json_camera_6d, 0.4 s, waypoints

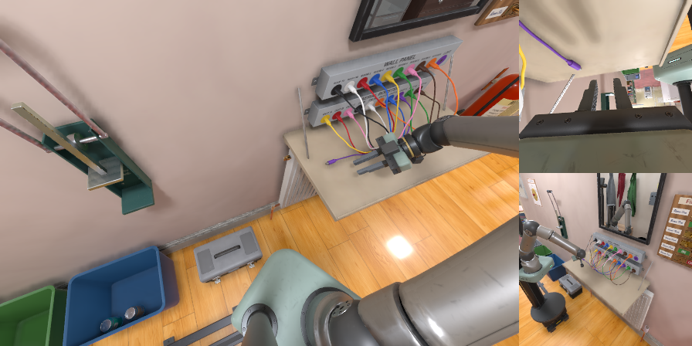R 320 -20 624, -74 40 54, 10 86 -50, 25. Camera 1475, 0 -52 -85
{"arm": {"position": [0.320, -0.020, 0.624], "rotation": [0.665, 0.314, 0.678, 0.100, 0.861, -0.498], "gripper": 0.025}}

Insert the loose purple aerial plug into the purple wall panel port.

{"arm": {"position": [0.279, -0.051, 0.673], "rotation": [0.660, 0.303, 0.688, 0.153, 0.842, -0.517], "gripper": 0.025}}
